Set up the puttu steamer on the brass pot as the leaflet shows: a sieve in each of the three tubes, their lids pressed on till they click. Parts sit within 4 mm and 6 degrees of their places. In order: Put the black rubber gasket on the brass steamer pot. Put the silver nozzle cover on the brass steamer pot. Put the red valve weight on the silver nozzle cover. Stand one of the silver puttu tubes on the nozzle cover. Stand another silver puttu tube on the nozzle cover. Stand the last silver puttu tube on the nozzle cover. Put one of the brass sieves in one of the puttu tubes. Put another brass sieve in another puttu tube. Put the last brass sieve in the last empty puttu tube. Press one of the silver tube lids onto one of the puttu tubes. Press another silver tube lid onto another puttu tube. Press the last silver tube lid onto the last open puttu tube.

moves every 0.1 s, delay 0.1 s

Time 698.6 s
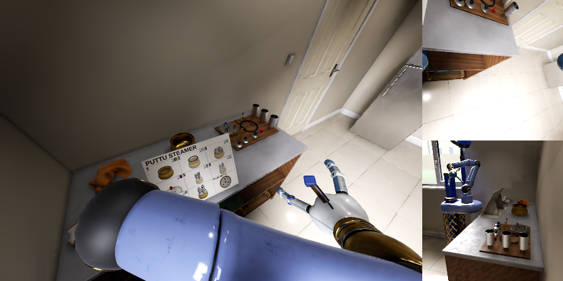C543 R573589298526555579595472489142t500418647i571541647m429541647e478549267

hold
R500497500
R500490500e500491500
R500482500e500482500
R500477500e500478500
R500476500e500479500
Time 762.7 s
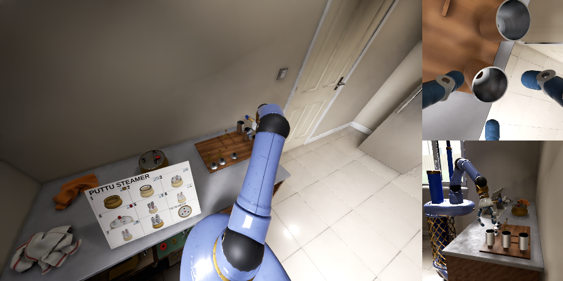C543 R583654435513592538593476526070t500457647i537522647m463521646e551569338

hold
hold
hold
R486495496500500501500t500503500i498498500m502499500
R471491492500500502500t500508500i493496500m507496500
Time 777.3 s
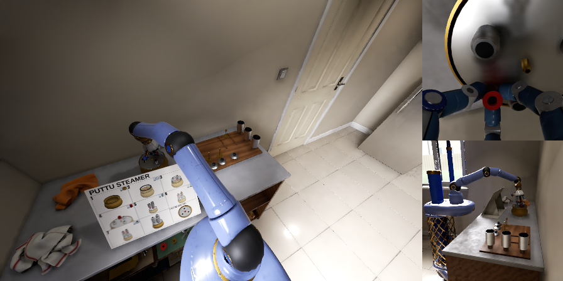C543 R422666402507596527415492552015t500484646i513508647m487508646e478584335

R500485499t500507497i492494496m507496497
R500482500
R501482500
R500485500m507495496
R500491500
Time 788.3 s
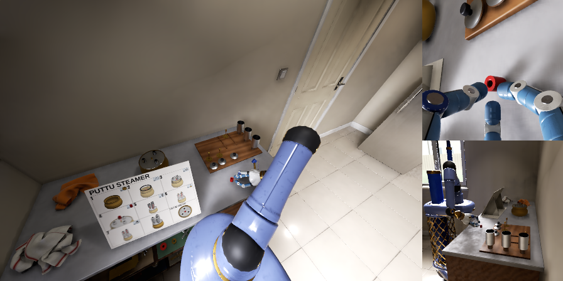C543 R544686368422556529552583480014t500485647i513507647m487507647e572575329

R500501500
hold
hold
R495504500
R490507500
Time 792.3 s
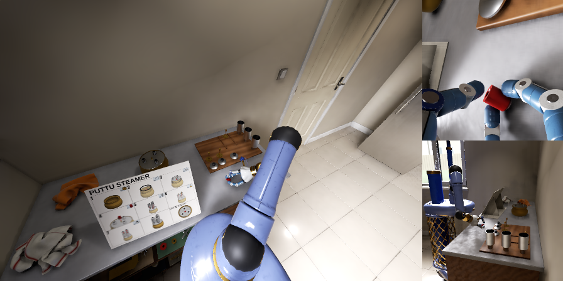C543 R533691371417556506556583496022t500482647i517510647m483509648e566581339

R500496500t500506497i490494494m511494494
R500493500t500509496i487493493m514493492
hold
R500498500t500504498m513496494
Ri487496494
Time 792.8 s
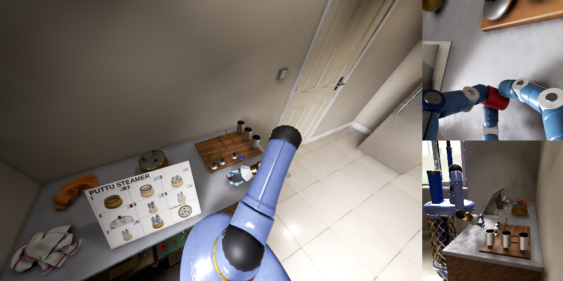C543 R533689371417556505556583496015t500487644i516506645m485506645e565580338

hold
R500500500500500499500m513497494
R500500500499501495500
R499499500498502491500
R497498500498503487500i486497494
R497499499497504484500
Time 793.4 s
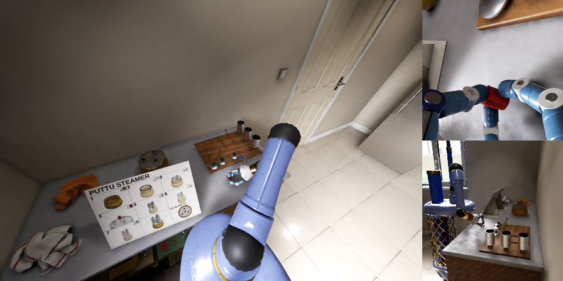C543 R533689371422562506562579494015t500487644i516506645m485506645e562576338

R497499500496504482500
R498499500497504482500m513498494
R497499500497504482500
R498499500496504482500
R497500501496504482500t500502499
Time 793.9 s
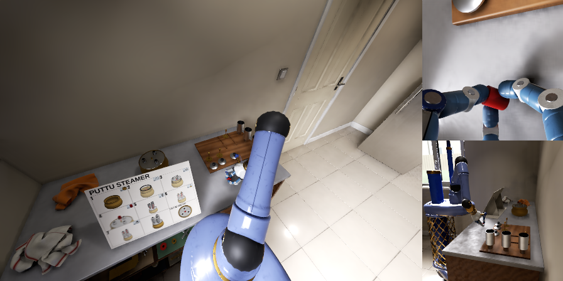C543 R532689371445583507582555485015t500487644i516507645m485506645e547564335

R497500500497504482500m514498494
R497500500497504482500i486497493
R497501501496504482500
R497502501496504482500
R497502501497504482500
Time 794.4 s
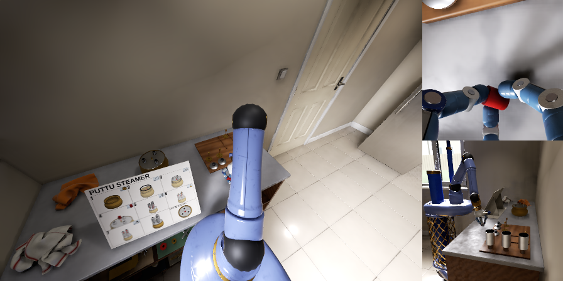C543 R532690371475597504594525475015t500487644i516507645m485506645e528558333

R496502500497504481500
R497502500496504482500
R497502501497504484500
R498503501497503486500
R499505500498501490500i486498494
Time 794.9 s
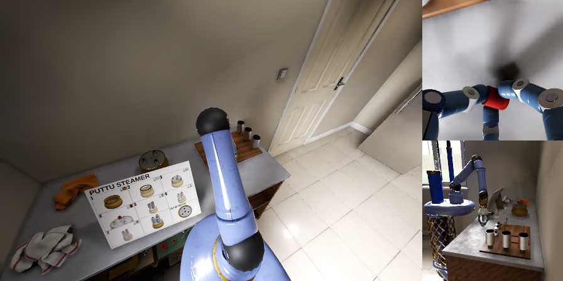C543 R531691371507600498594493467015t500487644i515507645m485506645e503561332

R500506500499500495500t500501499i489498495m510498495
R500504500t500501500i496499499m504500499
R500501500500499499500t500499500i501500500m499500500
Rt500499500i501501500m499501500
R500500499500499501500t500498500i501501500m499501500
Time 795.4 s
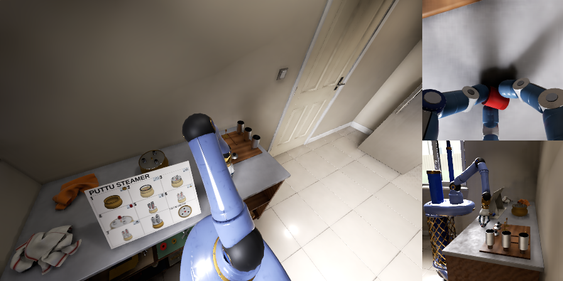C543 R531693371516599497593484467017t500487644i516507646m484506646e495565332

R500500500501499505500t500497500i502501500m498502500
R500499500503500509500t500493501i505504500m495504500
R500497500504501513500t500491501i506505500m494505500
R500496500505501516500t500492502i504504501m496504501
R502497499506501517500t500494502i502503501m498503501
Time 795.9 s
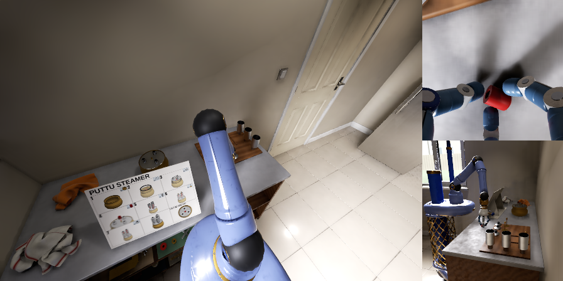C543 R530693371504600500594496467029t500479645i521510646m479510646e506561333

R504497499506500518500
R504497499506500518500m499501500
R505497499506500518500
R505497499506499518500
R504498499506499519500
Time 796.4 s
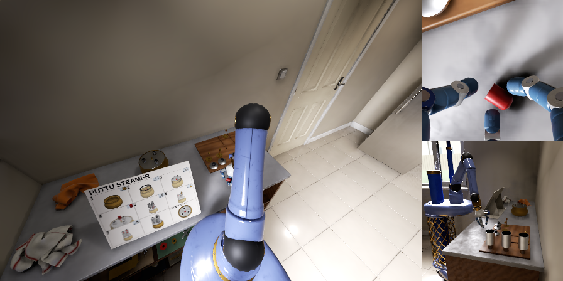C543 R531692371477597510591525467037t500474646i523513646m477513646e535557332

R504498499506500519500
R504499499506500519500
R503499499506500518500
R503500499506500518500
R503500499506499518500
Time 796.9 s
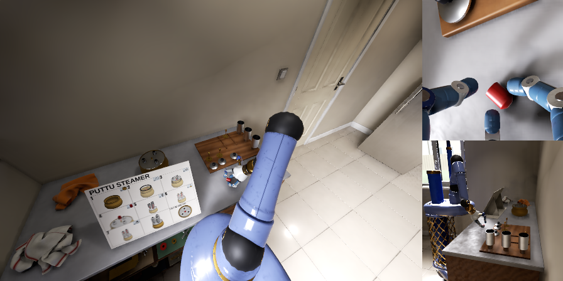C543 R532690371447582520577557472037t500474646i523513647m476513646e557563330

R504500499507499518500
R503501499506500518500
R504501499506500517500
R503501499505500514500
R502500500503500510500
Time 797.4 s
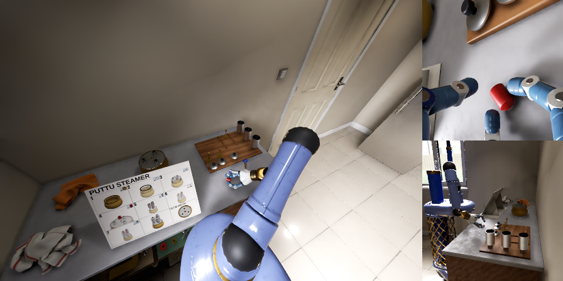C543 R533690370422556528553583482037t500474646i523513647m476513646e574577330

R500500500502500506500
hold
R500500500
hold
R500501500
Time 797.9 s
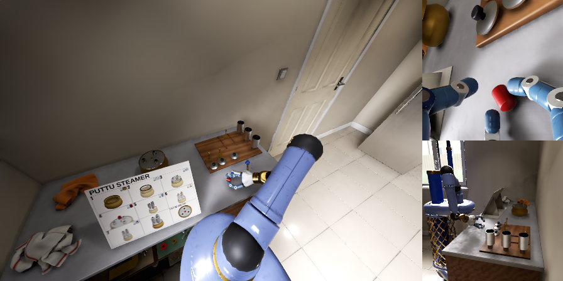C543 R533690370417547529544588485037t500474646i523513647m476513646e578582330

R501504500
R502506500499500499500t500502500i498499500m502499500
R502506500t500508500i493496500m507496500
R501504500500499500500t500504500i497498500m503498500
Rt500504499i494497498m506497498
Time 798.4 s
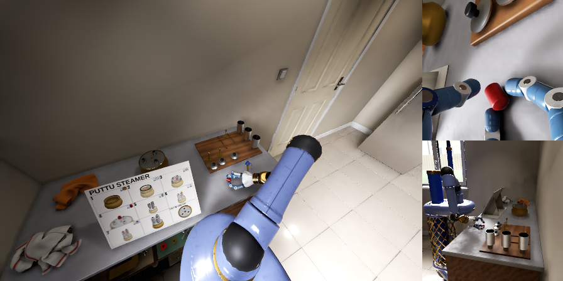C543 R534692370417547529545588484029t500478647i520511647m480511647e578583331

R500500500500499500500t500507497i490495496m510495496
R499500500500499500500t500510496i487494494m513493494
R500499500500499500500
R500496500499499499500m510496496
R499492500499500497500
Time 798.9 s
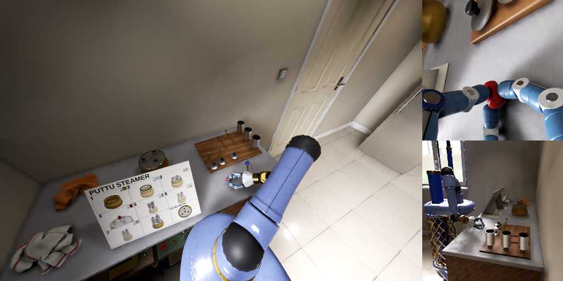C543 R534692370416547527545588485015t500487643i515506645m484506645e578584331

R499493500498501493500t500501500
R498495500496501489500
R498496501495501485500
R497496501495501483500
R497496500494500482500m510498496
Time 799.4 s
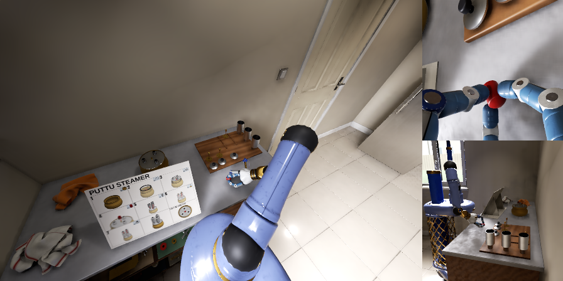C543 R534690371427564525561577479015t500487644i516506645m484506645e570574330

R497496501494500482500
R497496501494500482500
R496497501494500482500i490498496
R496497501494500482500
R497498501493500482500
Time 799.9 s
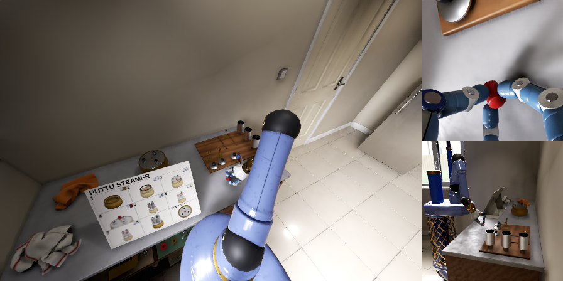C543 R533688371452586517582550472015t500487644i516506645m484506645e552560330

R497498501493500482500
R496499502494500481500
R496499501494500481500
R497499501494500482500
R497500501494500482500
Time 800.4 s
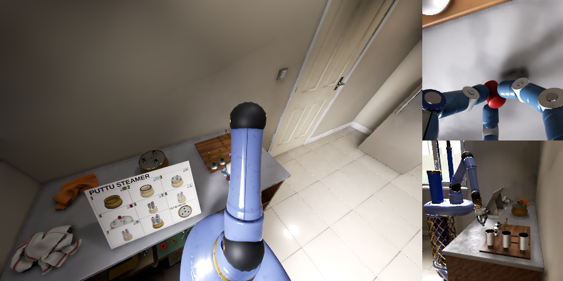C543 R532688371483598506593518467015t500487644i515506645m484506645e528555330

R497502501493499481500
R497502501493499481500
R498502501494500482500
R499501500495500485500
R499501500496500488500
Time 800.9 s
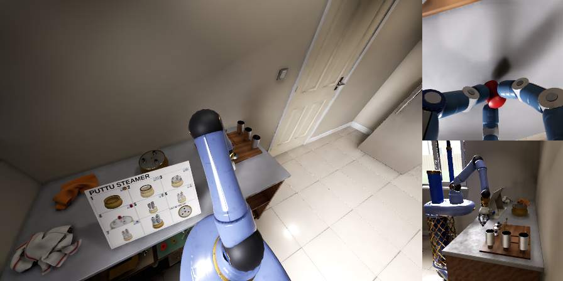C543 R532689371515599495593484468015t500487644i515506645m484506645e500561331

hold
hold
R500500500500500499500i490499496
R500500500
hold
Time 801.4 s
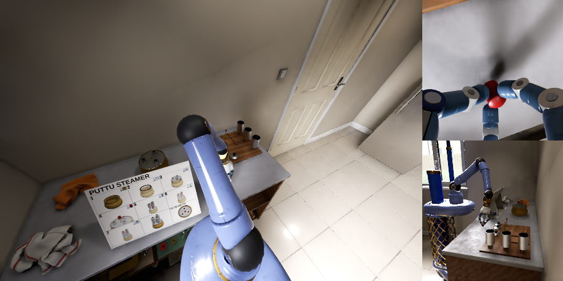C543 R531689371523597492592475468015t500487644i515506645m484506645e492565330

hold
hold
R499501500498500498500
R498501501496500495500t500502499
R498501502495500493500
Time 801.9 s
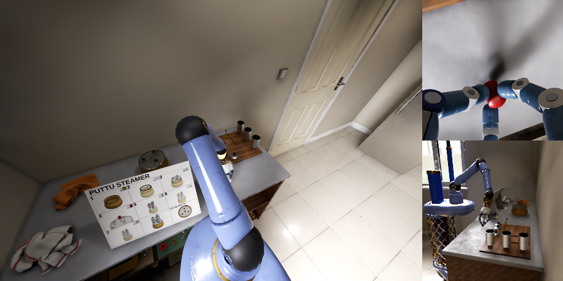C543 R531689371526596490591473469015t500487644i515506645m484506645e490566330

R498501501495500493500
R499501501495500493500t500501499m511498495
R498501501496500493500
R498502502496500494500
R499502501497500495500
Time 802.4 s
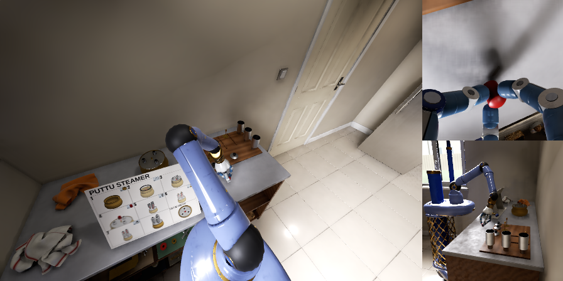C543 R531689372538591482586459472015t500487643i515506645m484506645e482574331

R499504500
R499506500i492499497m508499497
Rt500501500i497500499m503500499
R501501500499499500500t500499500i501500500m499500500
R500500500500498500500t500498500i501501500m499501500
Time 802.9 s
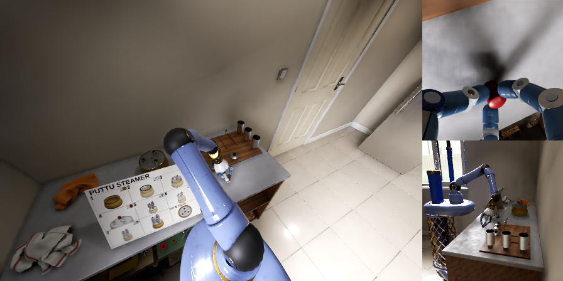C543 R530691372541589480585455473016t500487643i516506645m483507645e479578332

R500499500t500497500i502501500m499501500
R499493500500499500500t500497500m499501500
R499487501t500496500i503502500m497502500
R498485501t500495501i503503500m497502500
R498485501t500494502i503504501m497503501
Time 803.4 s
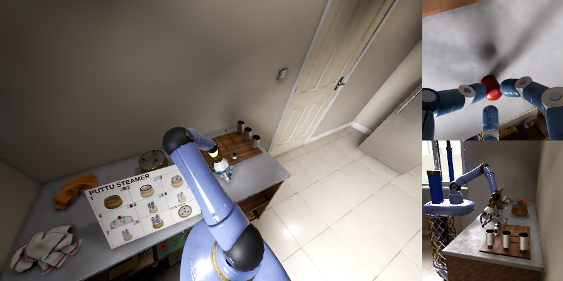C543 R530688372541589481586455475023t500483643i519508645m481508645e479576330

R498485501t500494502i503504501m498503501
R498486501t500495502i502503501m498503501
R499492500
R500497500t500498501i501501501
hold
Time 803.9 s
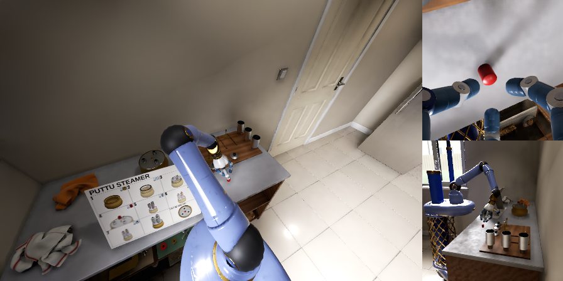C543 R529681373541589481586455475035t500475646i522512646m478512646e479572327

Rm500501500
hold
R500499499501497501500
R501498499502494503500
R502497498504490504500
R502497498505486505500
R502497497506484506500
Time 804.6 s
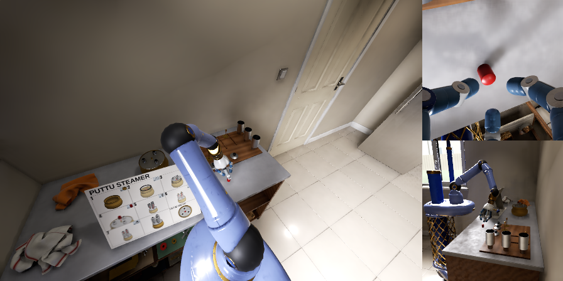C543 R530681372539591487589459481036t500475646i523513647m478513646e481568325

R503497497506483507500
R503497498506483507500
R502497498506483507500
R502497498506483507500
R503497497506483507500
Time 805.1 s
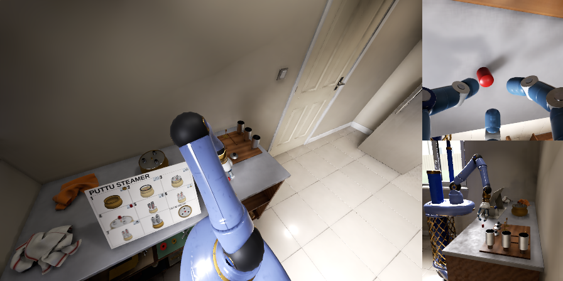C543 R530680372528595509595471507036t500475646i523513647m478513646e492555320

R503497497506483507500
R503497498506483507500
R503497498505484507500
R504497498505485506500t500501500i498499500m501499500
R503498499504488505500t500503499i495498498m504498499
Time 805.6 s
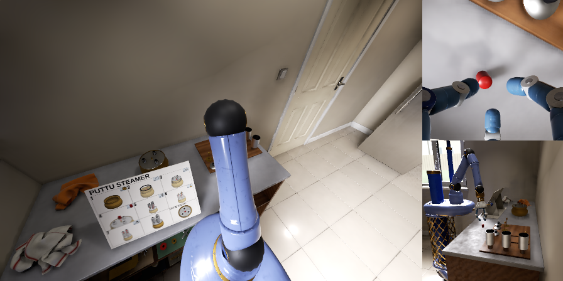C543 R531679371511596525592481534036t500475646i523513647m478513646e514546317

R502499499503492504500t500501500i498499500m501499500
Rt500502500i496498499m503498499
Rt500500501i501501501m499500501
hold
hold
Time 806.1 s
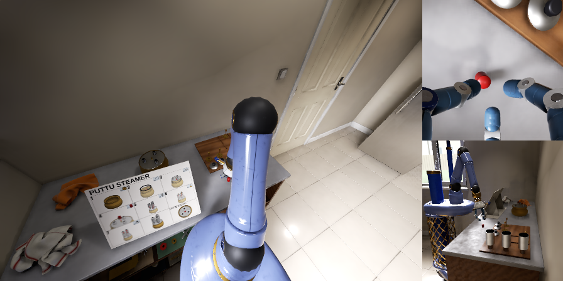C543 R532678371503595531588483545029t500477646i519511646m480511646e527545316

R501512500500500501500
R501523501i501500500
R501524501500499500500
R500520500
R500517499
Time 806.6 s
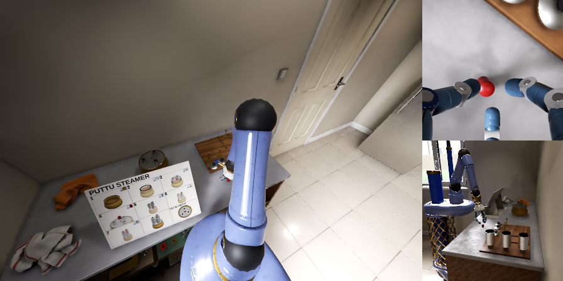C543 R532685371502595530588484545032t500476647i521512647m479512647e530549323

R500515500t500503500i498499500m503499500
R500509500t500505500i496497500m505498500
R500503500501499500500t500505500m505497500
Rt500505500i496497500m505497500
R501500500500499501500t500505500i495498500m505497500
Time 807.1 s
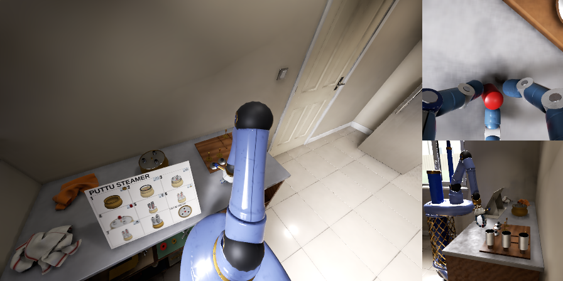C543 R532692371502595531587484546024t500481647i518510647m483510647e532554329

R500500500500498501500t500505500i495498500m505497500
R500500500500498500500t500501499i498500499m502499499
R500500500t500505497i494496496m507496496
R500500500500499500500t500509495i489493493m512493492
R500500500500498500500t500511494i486492492m515491491
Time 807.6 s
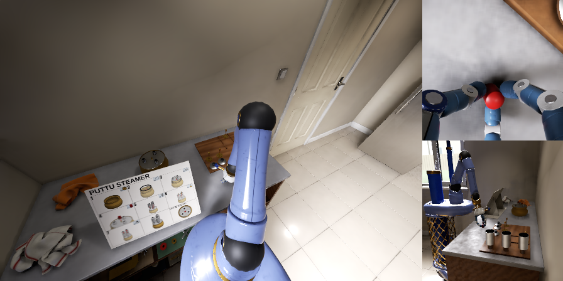C543 R532692371500595531586484548018t500484647i515509647m485509647e533554328

R500498500t500511495i487493493
R500491500i487494494
R500484500t500507497i491496496m509494495
R500478499
R500477499
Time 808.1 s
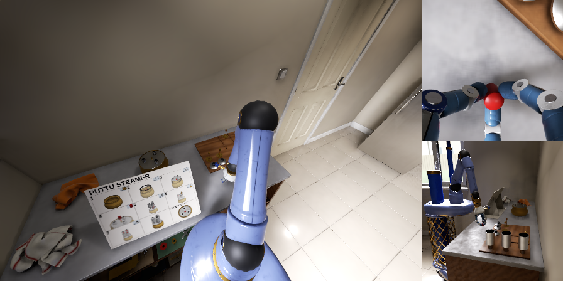C543 R532688371500595531585484549016t500484646i515508646m487508646e533551325

R500485500
hold
hold
hold
R492494510500498500500
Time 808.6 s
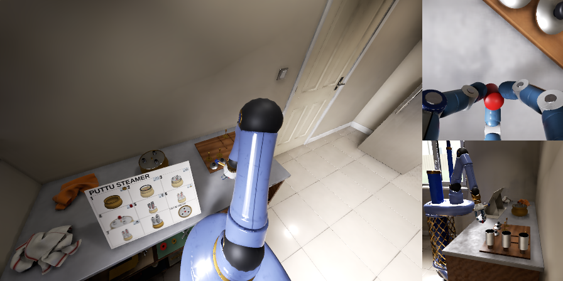C543 R532682371500595531585484549016t500484646i515508646m486508646e532547319

R482489521501497500500
R472487530504496500500
R466487533506494500500
R462486532508493501500t500508497m510493495
R459486531511492501500
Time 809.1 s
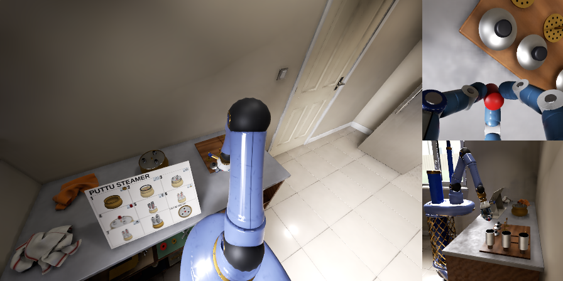C543 R522677383498594535582481554016t500484646i515508646m486508646e524547320

R457485528512492502500
R455485525512491502500t500509495i489495495m512492493
R454485522509490502500t500510495i488494494m513491492
R453485519506490502500t500511495m514491492
R452485516504490501500t500510495i488493494
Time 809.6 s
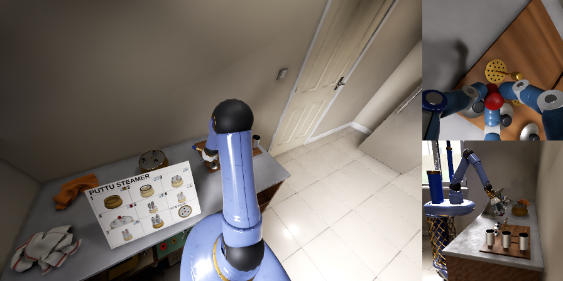C543 R498669398488585551573473562016t500485646i514508646m486508646e515548320

R451485514503490500500
R449485511502490500500
R449485508501490500500
R449486505500490500500t500507497i492496497m510493495
R449487503500490500500
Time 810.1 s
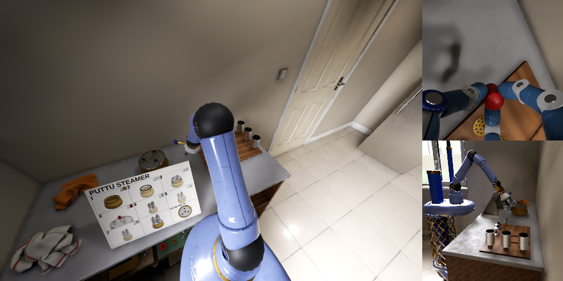C543 R470661405479583551560470574016t500485646i514508646m486508646e504550319

R448489499497490499500
R447490497494490497500i491496496e481511503
R447491494491490495500
R448492491488491494500
R448495487488492494500
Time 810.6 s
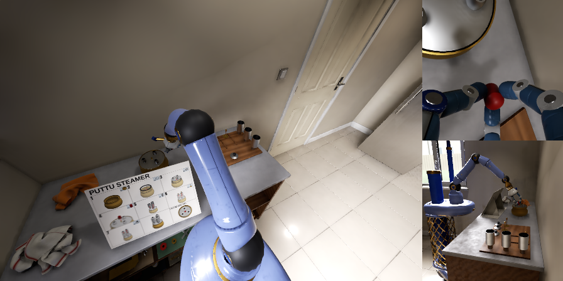C543 R441655404474588539544475586016t500485646i515508646m486508647e493555320

R450499484489492493500
R456503483491493494500
R465507484494495496500t500508496i491495495m511494494
R477509488497497499500i490494495m512494494
R486510492498498500500
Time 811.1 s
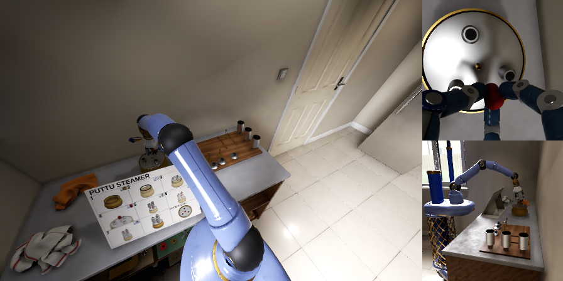C543 R417656395482596519530487594016t500485646i514508646m486507647e479569324

R494506496
hold
Rt500507497i492496496m510494495
hold
hold
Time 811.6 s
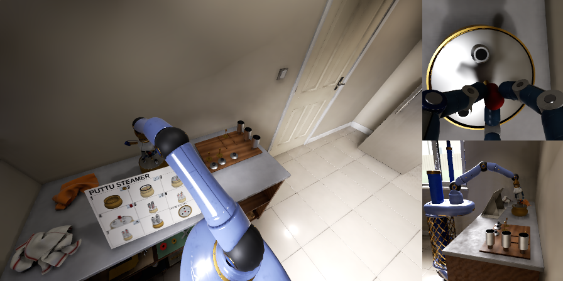C543 R413658393481597517528489595016t500485646i515508646m486508647e476572324

hold
R500505500499500499500
R500511500499500498500
R500513500
R500512500
R501511500
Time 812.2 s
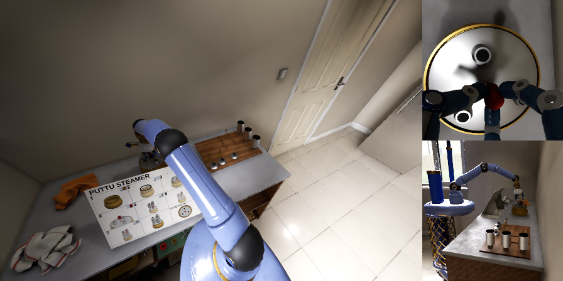C543 R413662393483597516528489595016t500485646i515508646m486508647e475574325

R500510500
R500506500
hold
hold
Rt500505498i493496497m508496496
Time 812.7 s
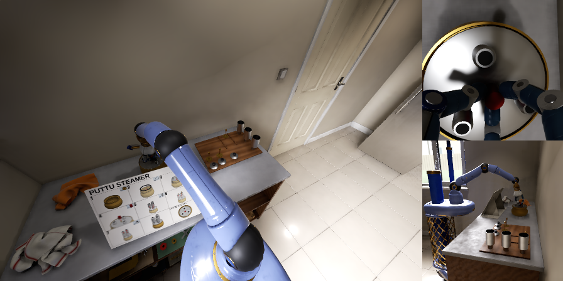C543 R413666393483597516528489595016t500485646i515508646m486508647e474575326

R500500500499499500500t500502499i498499499m503499499
Rt500499500i501500500m499500500
R500500500500499500500t500499500i501501500m499500500
Rt500498500i501501500m498501500
Rt500498500i502501500m498501500
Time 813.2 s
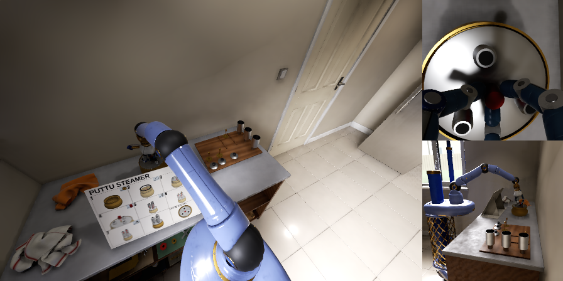C543 R413666393483597515527490596019t500483647i517508647m485508647e475576326

Rt500494500i505503500m494503500
Rt500494500m494503500
Ri503502500m496503500
Rt500499500i499500500m500501500
Rt500497500i501502500m498502500
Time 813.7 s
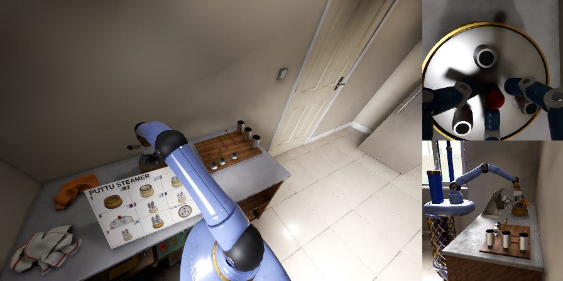C543 R413667393483597515527490596031t500477647i521511647m480511647e475576326

R500498500m498501500
Rt500498500
R500498500
Ri501500500
R501499500
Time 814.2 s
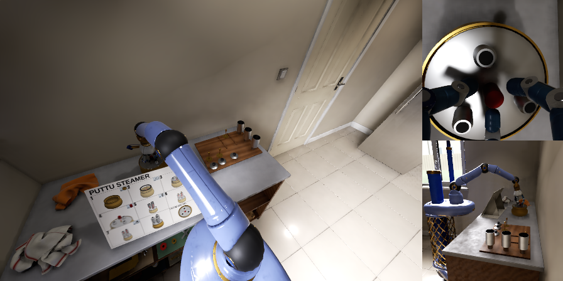C543 R413666393483597515527490596036t500474647i522513647m478513647e475575326

hold
hold
R500498500
R500489500
R502481501t500498500i502501500m498501500
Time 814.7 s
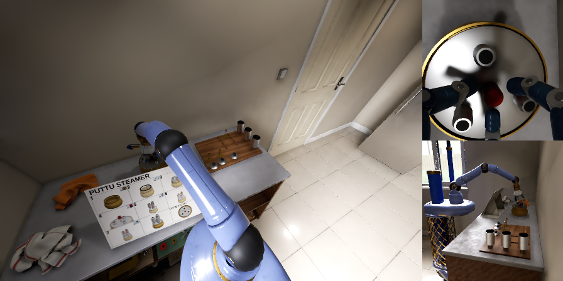C543 R413665393483597515527490596036t500474647i523513647m478513647e475575326

R510481502501501500500t500492500i507504500m493504500
R519484504502502501500t500487500i511507500m488507500
R533486507503504502500t500486500i512507500m488507500
R545488510505506504500
R551490511508508505500
